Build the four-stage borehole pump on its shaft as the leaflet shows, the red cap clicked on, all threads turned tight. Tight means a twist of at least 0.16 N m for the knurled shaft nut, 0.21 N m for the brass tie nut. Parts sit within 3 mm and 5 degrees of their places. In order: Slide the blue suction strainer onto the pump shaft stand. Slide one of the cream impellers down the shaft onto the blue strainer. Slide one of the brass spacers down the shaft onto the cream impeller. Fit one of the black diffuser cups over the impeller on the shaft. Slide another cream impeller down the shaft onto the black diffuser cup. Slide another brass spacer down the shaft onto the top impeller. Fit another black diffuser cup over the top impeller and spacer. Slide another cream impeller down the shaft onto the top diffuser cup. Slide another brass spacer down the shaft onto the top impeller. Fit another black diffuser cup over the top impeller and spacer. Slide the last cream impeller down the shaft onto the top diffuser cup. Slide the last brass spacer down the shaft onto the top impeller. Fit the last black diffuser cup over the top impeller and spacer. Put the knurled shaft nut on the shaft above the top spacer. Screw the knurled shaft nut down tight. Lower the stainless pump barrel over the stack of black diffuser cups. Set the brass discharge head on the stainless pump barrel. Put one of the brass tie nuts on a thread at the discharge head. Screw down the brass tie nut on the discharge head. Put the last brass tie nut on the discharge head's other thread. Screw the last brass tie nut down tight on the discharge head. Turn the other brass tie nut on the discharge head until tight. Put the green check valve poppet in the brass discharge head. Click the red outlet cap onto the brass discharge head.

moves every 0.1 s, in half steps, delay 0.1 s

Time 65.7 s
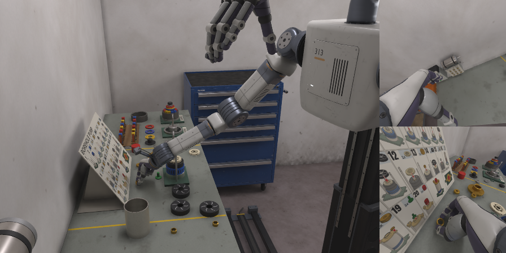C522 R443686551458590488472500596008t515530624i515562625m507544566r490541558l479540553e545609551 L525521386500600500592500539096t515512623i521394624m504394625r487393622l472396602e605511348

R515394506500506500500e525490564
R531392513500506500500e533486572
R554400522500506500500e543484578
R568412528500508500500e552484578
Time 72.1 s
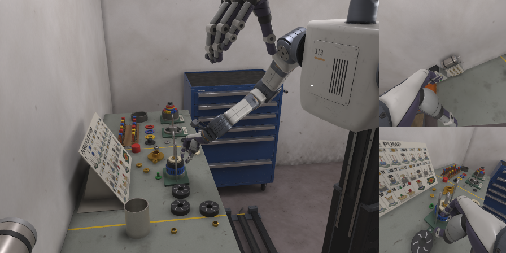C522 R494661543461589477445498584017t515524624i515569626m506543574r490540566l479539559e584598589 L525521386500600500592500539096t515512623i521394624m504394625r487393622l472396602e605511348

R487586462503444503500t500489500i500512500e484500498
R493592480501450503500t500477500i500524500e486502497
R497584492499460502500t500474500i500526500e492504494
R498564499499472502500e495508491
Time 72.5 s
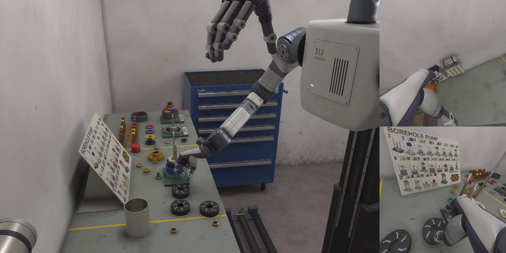C522 R492678537469589466420495560047t515505625i515591626m506543574r490540566l479539559e581599588 L525521386500600500592500539096t515512623i521394624m504394625r487393622l472396602e605511348

R501538503499484502500
R502516501500492500500
R502504501
hold
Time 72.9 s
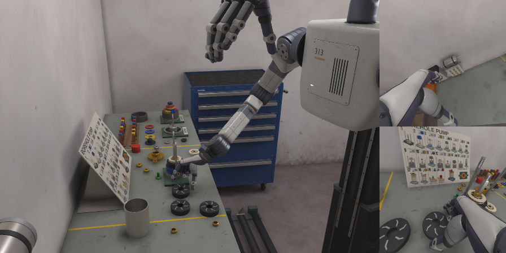C522 R493683537472589464415495553059t515496624i515597626m506543574r490540566l479539559e581599588 L525521386500600500592500539096t515512623i521394624m504394625r487393622l472396602e605511348

hold
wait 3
R500510500
R498522499t500505500i500497500
R498530499
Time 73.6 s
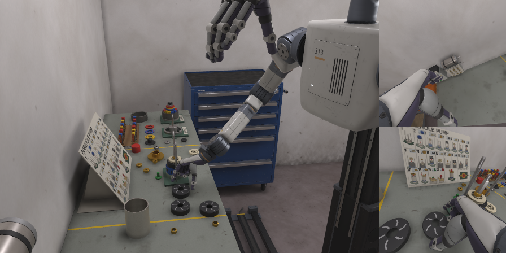C522 R493685537472589464415495553059t515496624i515597626m506543574r490540566l479539559e581601586 L525521386500600500592500539096t515512623i521394624m504394625r487393622l472396602e605511348

R499526502i500497500
R502516501t500502500
Rt500508501i500493501m500500498r500500499l500500499
R500500500t500503500i500499500m500501500r500500501l500499500
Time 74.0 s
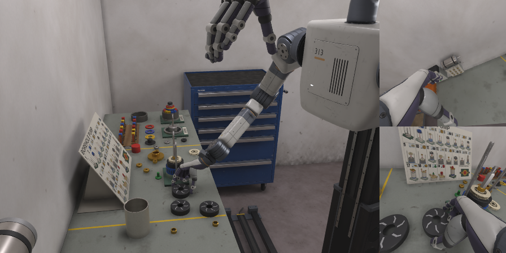C522 R492689537472589464415495553052t515502624i515593626m506543574r490540566l479539559e582603584 L525521386500600500592500539096t515512623i521394624m504394625r487393622l472396602e605511348

Rt500507500i500495500m500500499r500500499l500500499
Rt500511500i500490500m500500497r500500497l500500497
Rt500516499i500484500l501500497
Rm500500497r500500497l501501497
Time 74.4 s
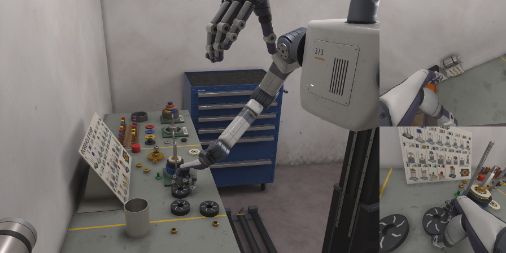C522 R492689537472589464416495553044t515507625i515589626m506544571r490540564l479539557e582603584 L525521386500600500592500539096t515512623i521394624m504394625r487393622l472396602e605511348

Rt501517499i501484500m500500497r500500497l501501498
Ri501483499m500500497l500500498
Rm500500497r500500497l500500498
Rm500500497l500500498
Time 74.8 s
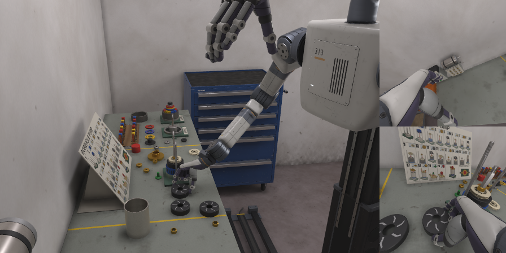C522 R492689537472589464416495553043t515508625i515588626m506544567r491540560l479540554e582603584 L525521386500600500592500539096t515512623i521394624m504394625r487393622l472396602e605511348

R500492500
R500476500500502500500i502484500m500500497r500501498l500501498
R500450500500508500500
R500422500497518501500e499472528
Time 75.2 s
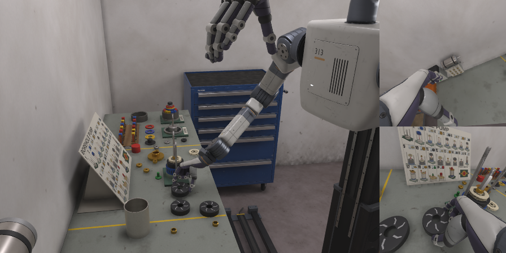C522 R492684537471589464417495555043t515508625i515588626m506544564r491541557l479541552e582601586 L525521386500600500592500539096t515512623i521394624m504394625r487393622l472396602e605511348

R501400498497528501500m500501499r499501499l500501499e499470528
R503388499497534501500e500476522
R501384498497536501500e499484513
R501384498497536501500m500501500r500502499e497492507
